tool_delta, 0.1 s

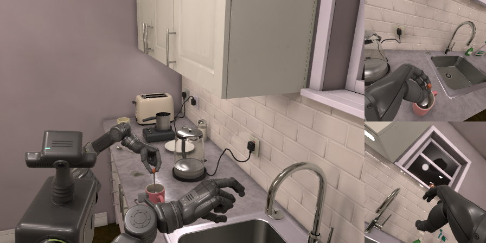R 114 444 664, 80 51 31, 47 -86 19, 60, tips 15 9 124, 24 84 126, 6 84 125, -10 40 66, -22 39 60. L -114 626 1178, 23 67 -70, -95 -1 -31, 2, tips 15 -36 124, 25 -59 125, 5 -46 123, -10 -43 56, -22 -42 51. Base. Camera 800, 0 33 94, 100 0 0

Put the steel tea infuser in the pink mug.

R500500500500500500501t500500500i500501500m500500500r500500500l500500500 L486499513500500500498t503490497i497509497m501500499r500500500l501500500 B500500500
